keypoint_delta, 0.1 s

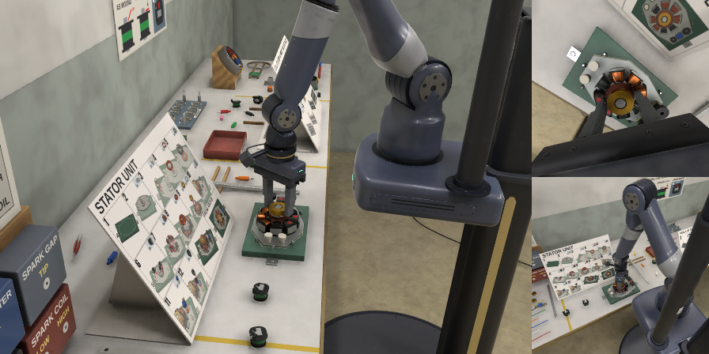R 39 609 1044, 0 100 0, -74 0 67, 50. Base. Camera 1483, 1 46 89, 100 -2 0

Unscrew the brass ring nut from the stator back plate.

R500500500484499488516499514 B500500500
